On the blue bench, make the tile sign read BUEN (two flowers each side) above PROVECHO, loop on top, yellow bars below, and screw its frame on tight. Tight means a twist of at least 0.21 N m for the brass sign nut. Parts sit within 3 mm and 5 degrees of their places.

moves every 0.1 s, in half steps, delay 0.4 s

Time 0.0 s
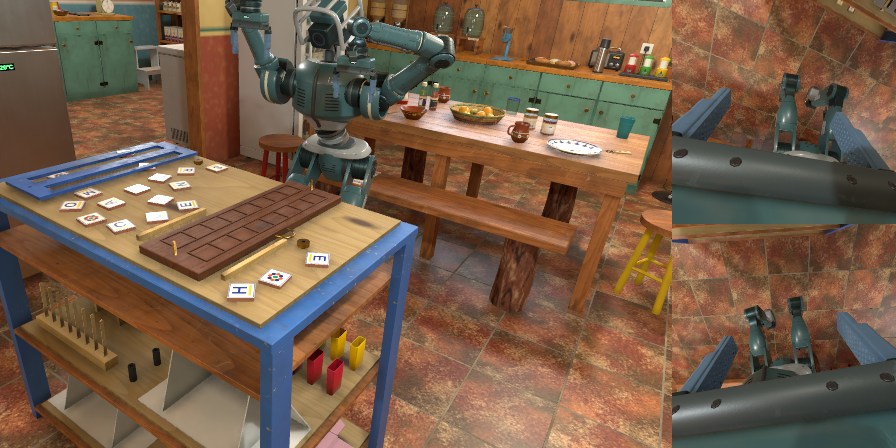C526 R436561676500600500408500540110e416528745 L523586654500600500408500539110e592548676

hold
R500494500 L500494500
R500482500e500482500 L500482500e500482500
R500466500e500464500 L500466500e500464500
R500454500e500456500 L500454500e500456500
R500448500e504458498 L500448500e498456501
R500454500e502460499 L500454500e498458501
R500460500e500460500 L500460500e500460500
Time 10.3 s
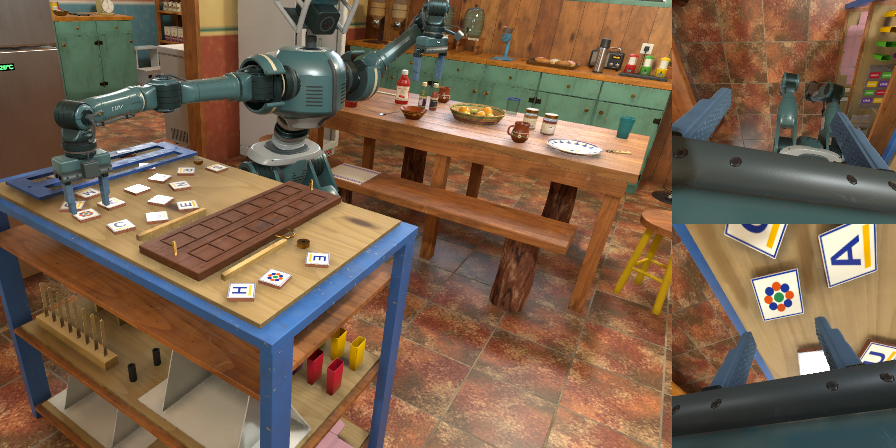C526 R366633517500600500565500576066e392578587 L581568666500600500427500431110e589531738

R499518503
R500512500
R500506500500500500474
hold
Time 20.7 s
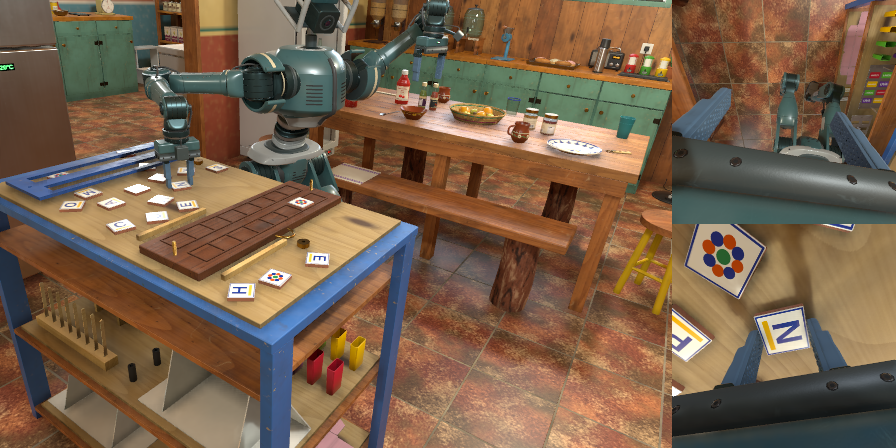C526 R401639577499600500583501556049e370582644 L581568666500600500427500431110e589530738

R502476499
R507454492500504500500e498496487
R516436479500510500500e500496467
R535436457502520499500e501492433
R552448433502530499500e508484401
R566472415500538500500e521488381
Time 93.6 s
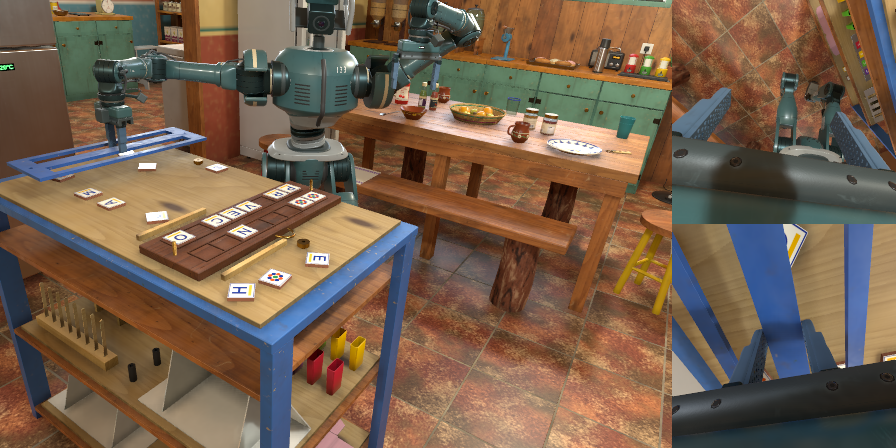C526 R356622593499600501581501441039e359575665 L564568620500600500402500479110e609530677

R568498447500506500500
R564498449500506500500
R553502457500504500500
R539508470498502501500
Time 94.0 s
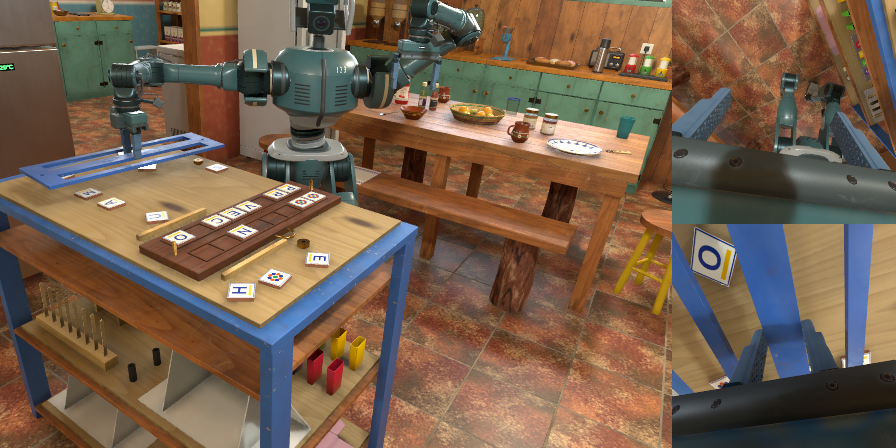C526 R372622580499600501577501437039e361577651 L564568620500600500402500479110e609530677

R521528483498502501500
R508546494
R502556499
R500554500
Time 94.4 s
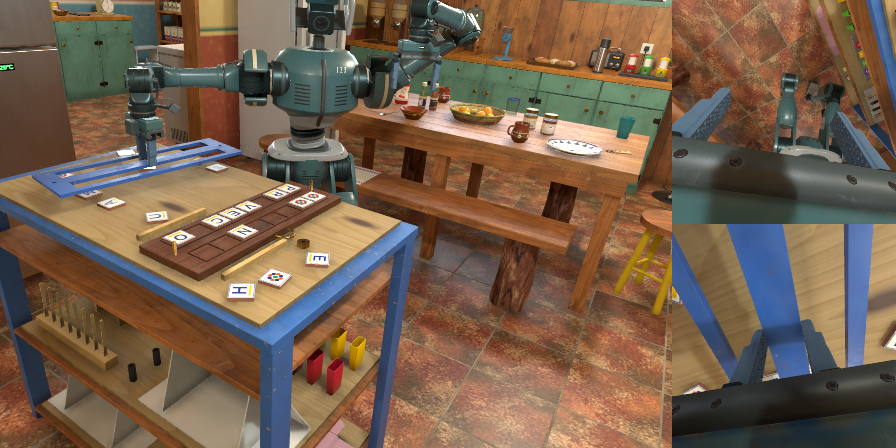C526 R384623570499600501575501433039e365578640 L564568620500600500402500479110e609530677

R500538500
R500520500
R500508500
hold
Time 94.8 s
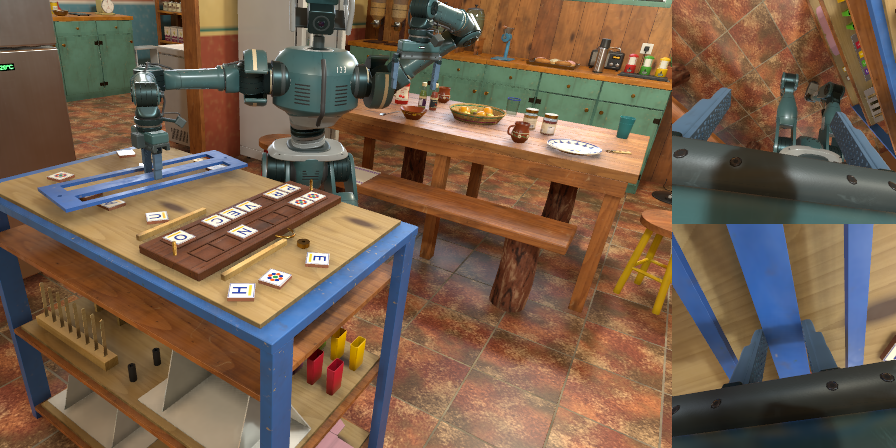C526 R386633568499600500574501433039e365580639 L564568620500600500402500479110e609530677

hold
hold
hold
R500500500500502500521
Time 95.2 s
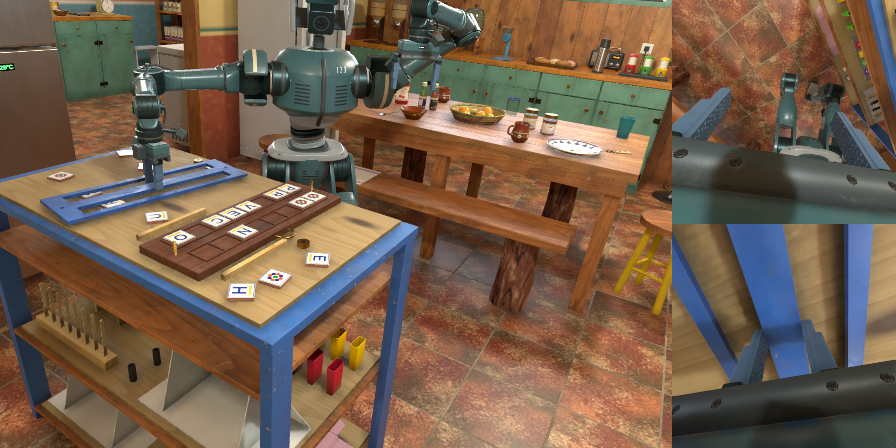C526 R386638568499600500574501433039e365580639 L564568620500600500402500479110e609530677

hold
hold
hold
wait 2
R500496500
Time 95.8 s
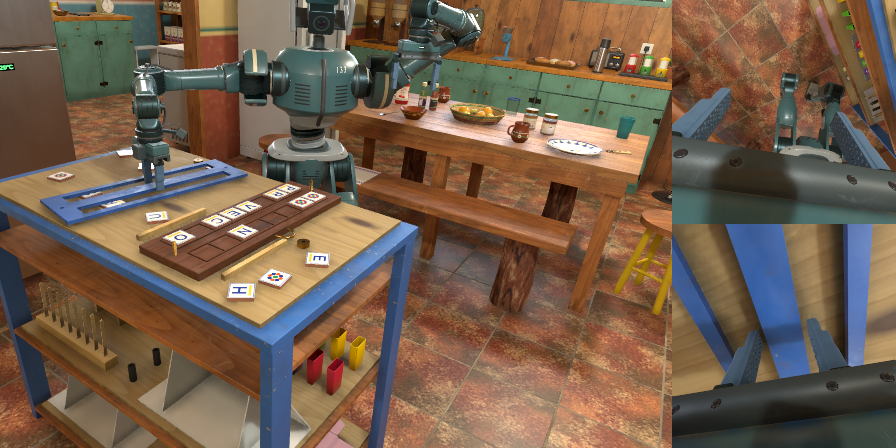C526 R386638568499600500574501432060e365580639 L564568620500600500402500479110e609530677

R500486500
R497466508500502500500
R492444520500506500500
R479438544500516500506
R467446574499528498500
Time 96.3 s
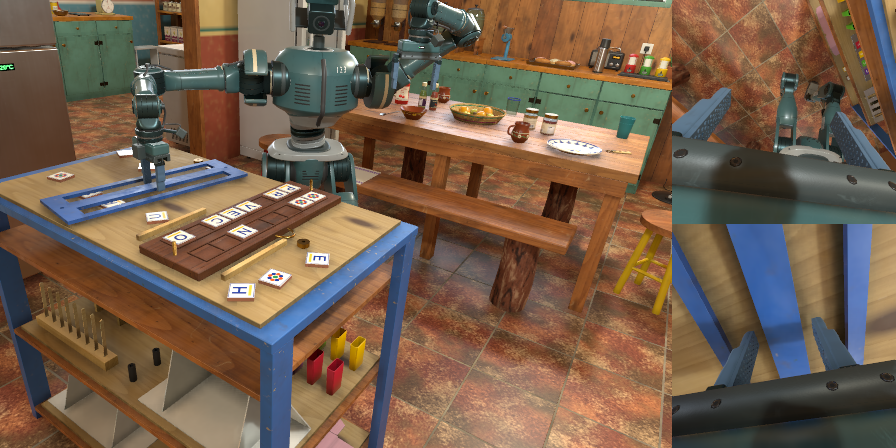C526 R386636568499600500574501432060e365580639 L564568620500600500402500479110e609530677

R453466600501540497500e473484604
R445486615502546499500e479488623
R446502617502546499500e490494627
R450514608499542498500
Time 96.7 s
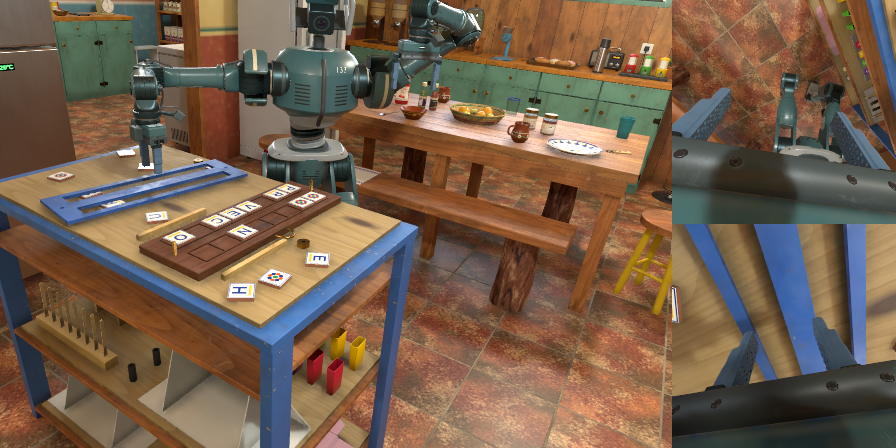C526 R382624578499600500565500424066e362577649 L564568620500600500402500479110e609530677

R461528585499534498500
R475542554502522499500
R486544527502512499500
R495530509
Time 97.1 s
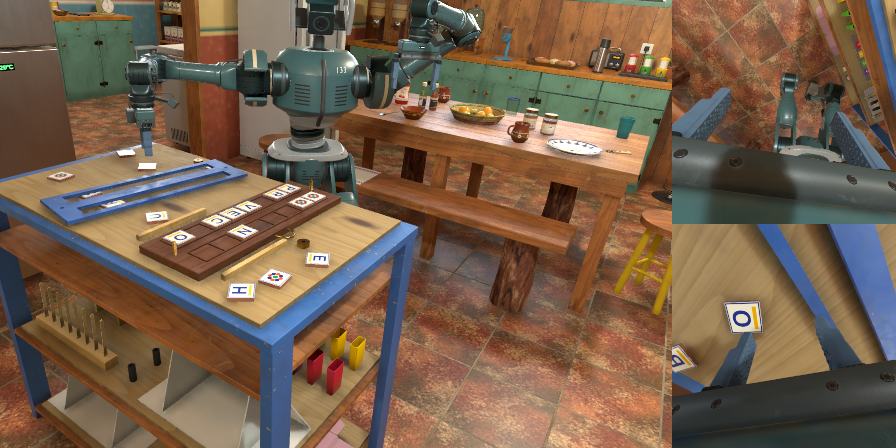C526 R371624603500600499536499407066e360575676 L564568620500600500402500479110e608531677

R499516503
hold
hold
hold
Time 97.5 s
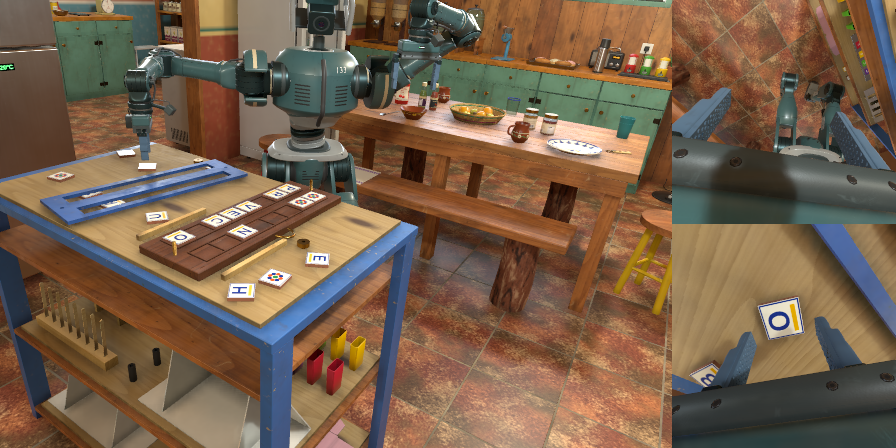C526 R367632610500600500525500403066e361573685 L564568620500600500402500479110e608531677

R500510500501500502500
R500520500
R500526500
R500528500501500502500
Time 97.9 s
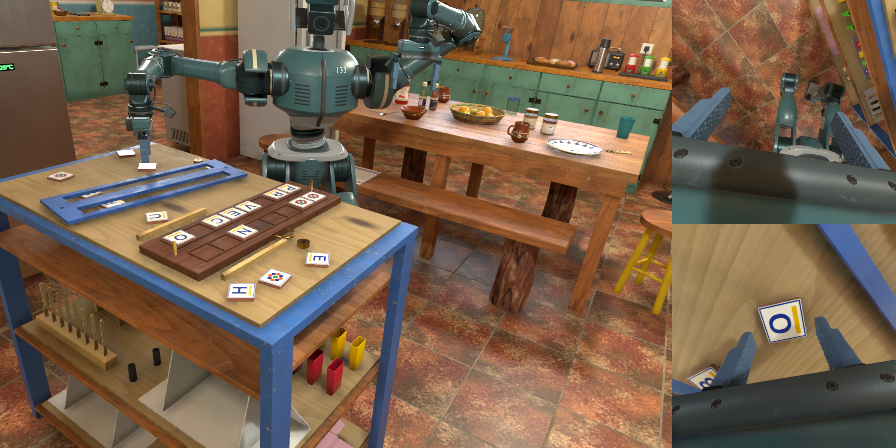C526 R367632610500600500525500403066e361573685 L564568620500600500402500479110e608531677

R500524500
R500514500500500500474
Re500506500
hold
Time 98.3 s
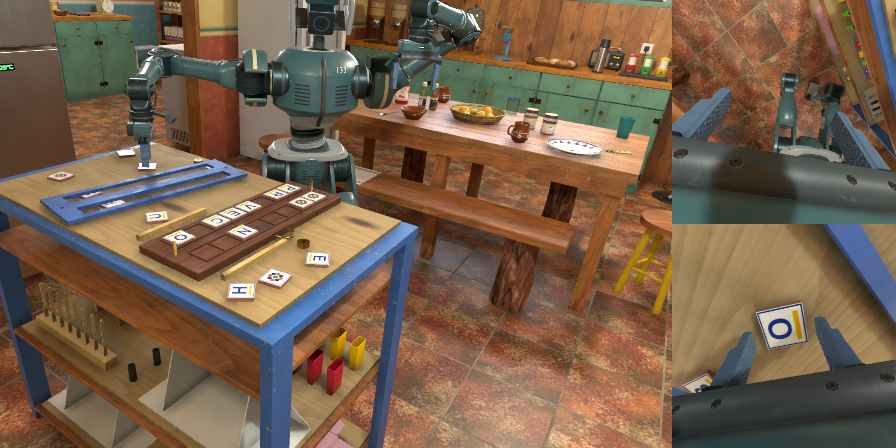C526 R367638611499600500525501403066e361573684 L564568620500600500402500479110e608531677

hold
hold
hold
hold
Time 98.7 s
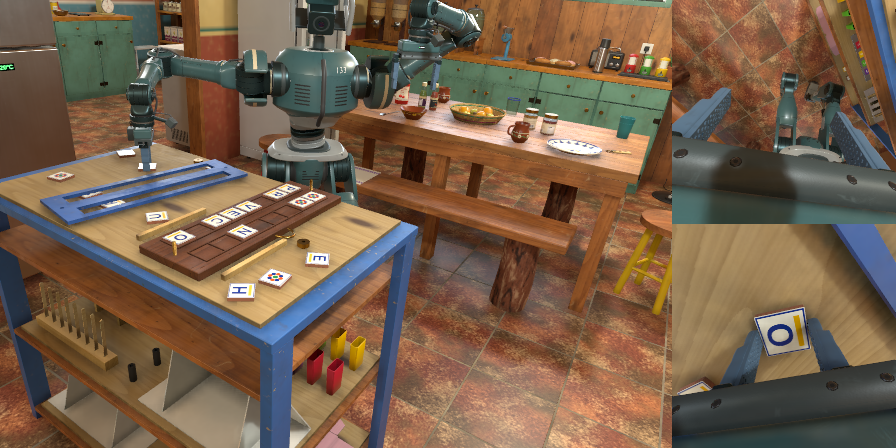C526 R367640611499600501525501403050e361574684 L564568620500600500402500479110e608531677

R500490500
R502476499
R507454497500492500500
R515436490500482500500
R532434480500466500500
R548446470500448500500e493508459
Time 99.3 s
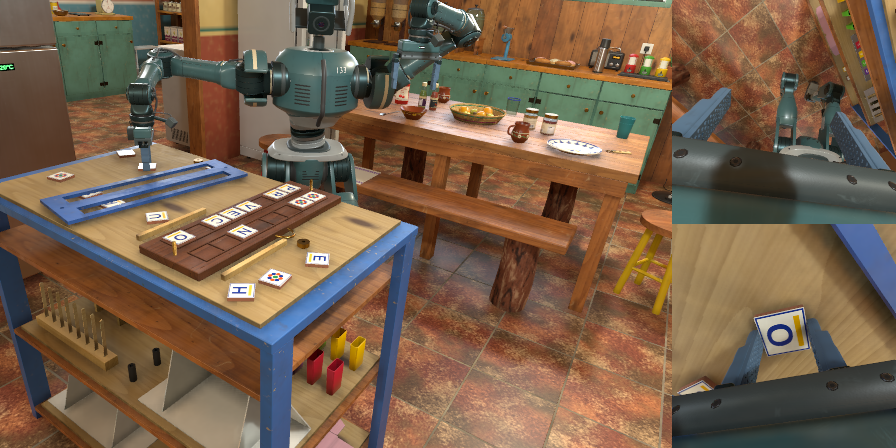C526 R367638611499600500525501403049e361573684 L564568620500600500402500479110e608531677

R557468461500434500500e494512441
R563488456500426500500e494512436
R566498457500422500500
R568500456500422500500
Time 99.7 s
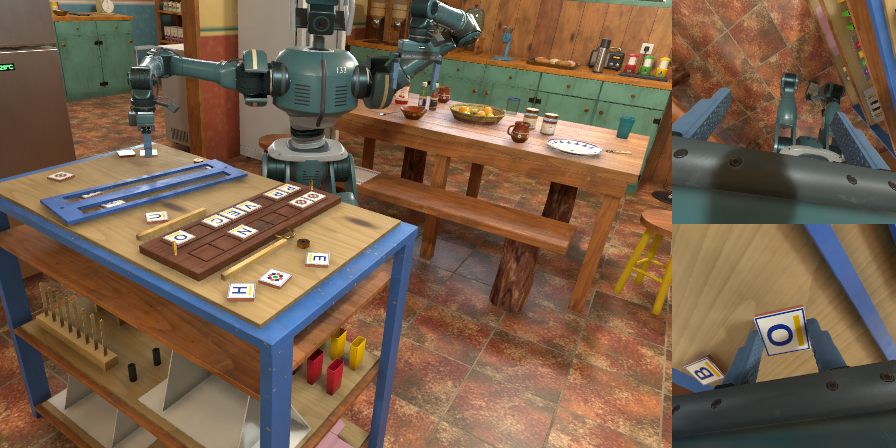C526 R372625607499600500544501410049e360574679 L564568620500600500402500479110e608531677

R568500456500424500500
R568500456500424500500
R566500457499424498500
R566500457499422498500
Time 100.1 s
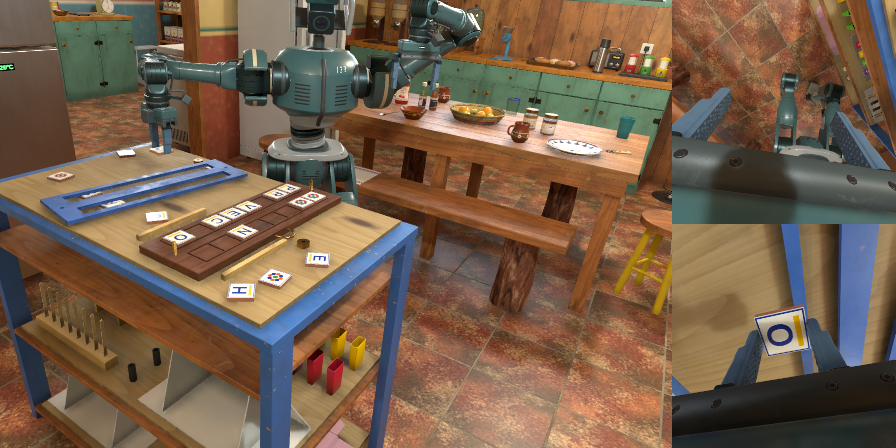C526 R386622598499600500586501448049e359576664 L564568620500600500402500479110e609530677

R568500456498422501500
R568498456498424501500
R568498456499424498500
R566500457499422498500
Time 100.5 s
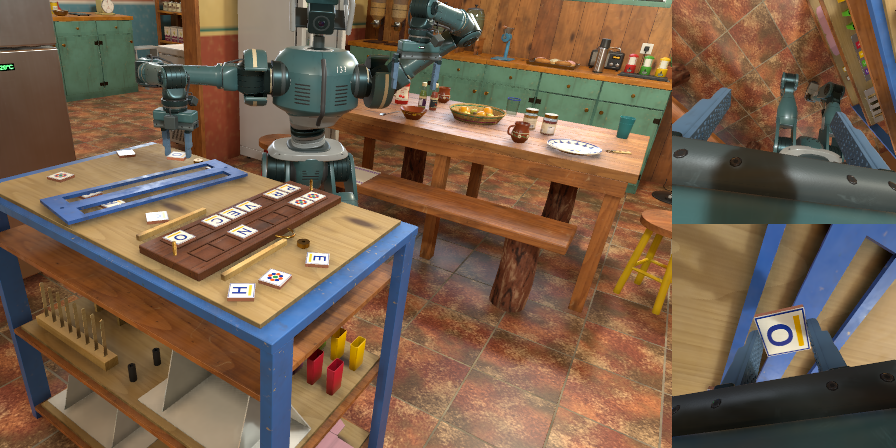C526 R401622588499600500600501505049e362577648 L564568620500600500402500479110e609530677

R566500457500422500500
R568500456500424500500e542498431
R568500456498422501500
R566498457498422501500
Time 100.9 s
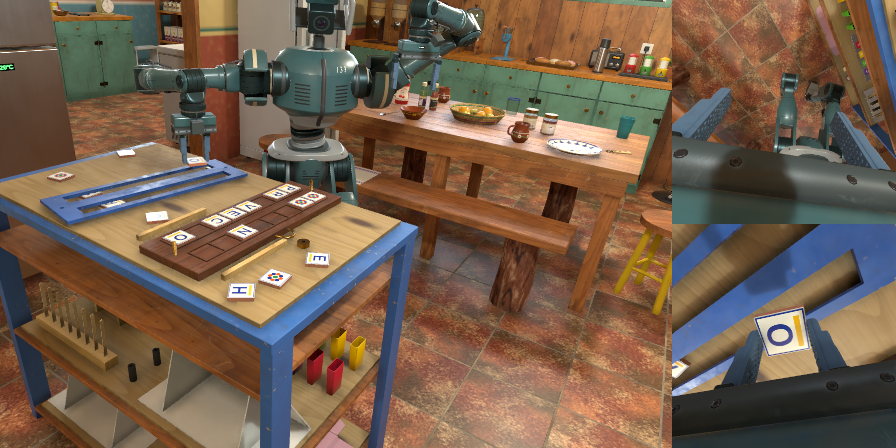C526 R416622578500600499580500560049e368579632 L564568620500600500402500479110e609530677

R566498457500424500500
R568500456499422498500
R568500456499422498500
R568500456498422501500
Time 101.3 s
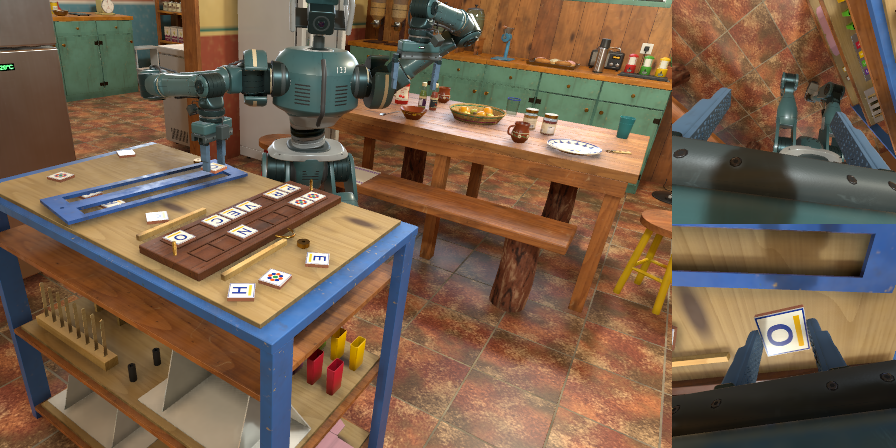C526 R431622568500600500532500595049e379579617 L564568620500600500402500479110e608530677

R566498457498424501500
R564500458500424500500
R560504462500430500500
R552510466497440499500
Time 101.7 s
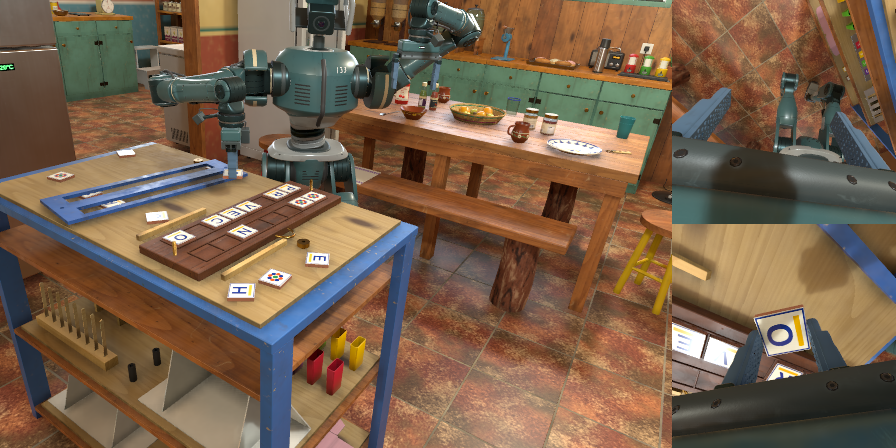C526 R446622558500600500473500596049e392580605 L564568620500600499402500479110e608530677

R535522476497458499500
R521536488500476500500
R508532494500488500500
R503522496
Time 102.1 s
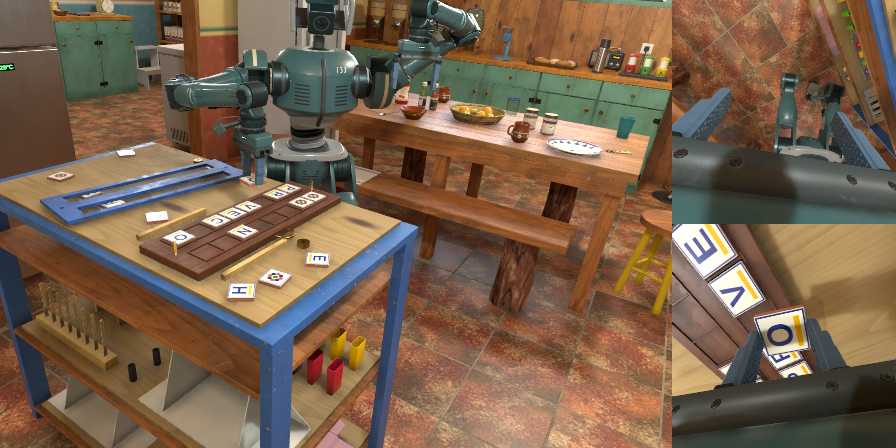C526 R459623549500600501427499568049e406580598 L564568620500600500402500479110e608530677

hold
hold
hold
R498508501
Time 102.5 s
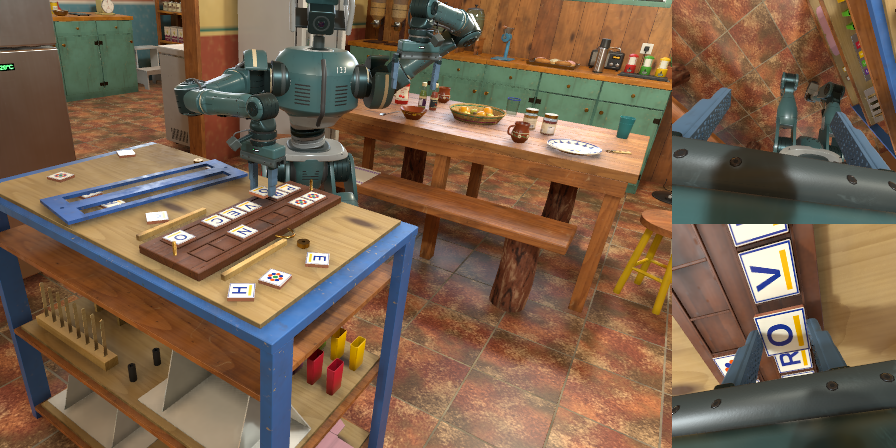C526 R463630546500600500416500555049e409582597 L564568620500600500402500479110e608530677

R498516501
R498516501
R500512500
R500510500
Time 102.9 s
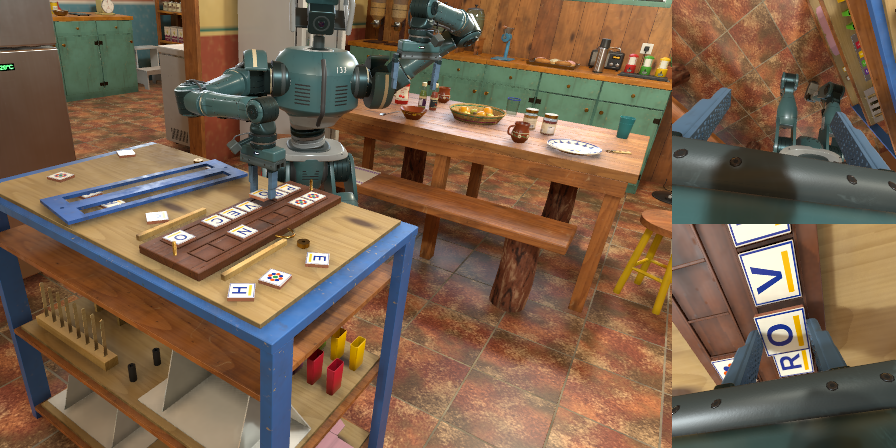C526 R463631546500600500416500555049e409583597 L564568620500600500402500479110e609530677

R500508500
R500506500
R500504500
hold
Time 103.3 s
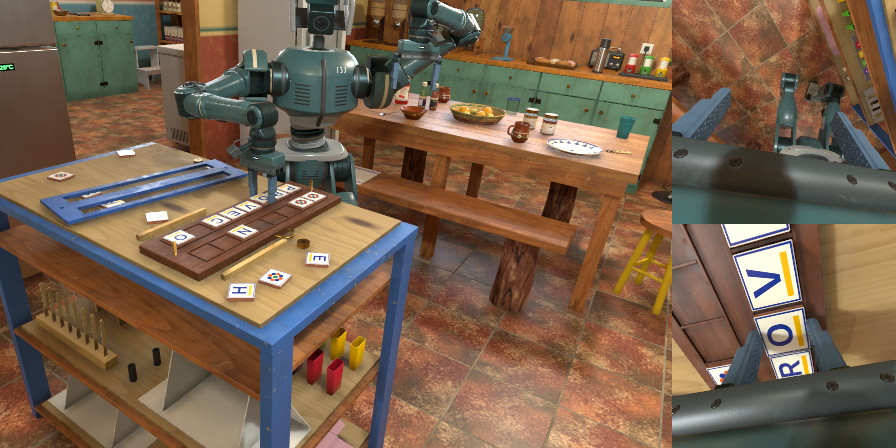C526 R463634546500600500416500555049e408584597 L564568620500600500402500479110e609530677

hold
R500502500500500500511
hold
hold
hold
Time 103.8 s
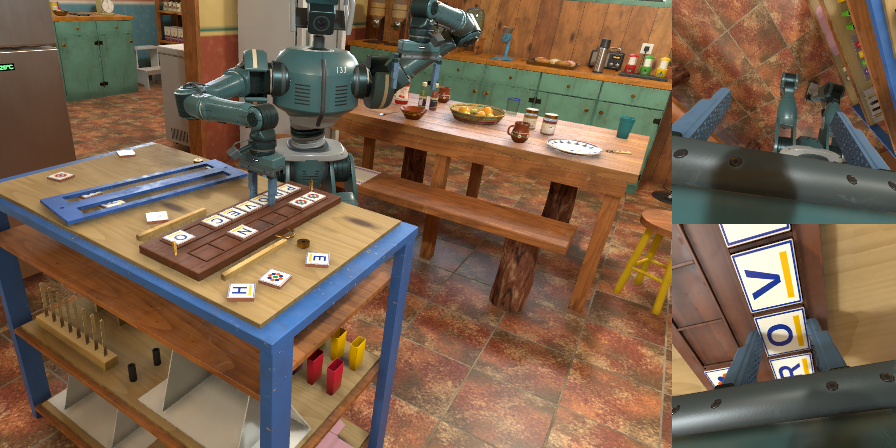C526 R463634546500600500416500555049e408584597 L564568620500600500402500479110e609530677

R500494500
R500486500
R495468504
R486448511500502500500
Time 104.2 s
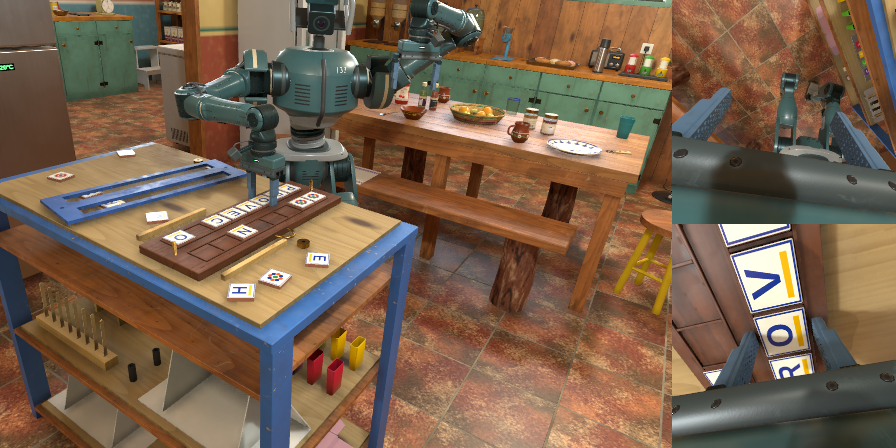C526 R463635547500600500416500555060e408584597 L564568620500600500402500479110e609530677

R466446525500504500506
R441464544500506500500
R421482558500508500500
R406494568502510499500
